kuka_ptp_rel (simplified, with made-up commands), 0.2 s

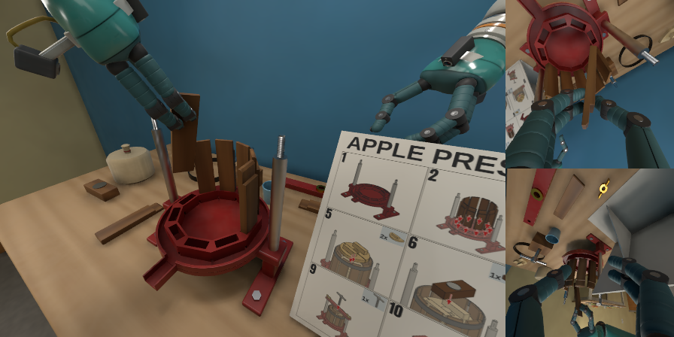R joints 88 73 -88 81 -41 68 -3, 499 -244 254, -7 60 -80, -97 -24 -9, 53, tips 0 -35 145, 12 35 147, -12 35 147. L joints 64 58 -42 124 -115 79 96, 472 108 292, 46 -33 -82, 85 44 30, 7, tips 0 12 144, 12 -12 146, -12 -13 146. Torso joints 481. Base. Head 0 28. Camera 199 0 344, 88 0 -47, 0 -100 0

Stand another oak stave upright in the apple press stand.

R: PTP_REL {A1 2.31, A2 -8.23, A3 -5.97, A4 -5.56, A5 -7.56, A6 -3.29, A7 15.51}
R: GRIP(53.1)
L: PTP_REL {A1 -8.16, A2 -0.36, A3 3.02, A4 -4.02, A5 -4.06, A6 -5.45, A7 11.87}
L: GRIP(0.0)
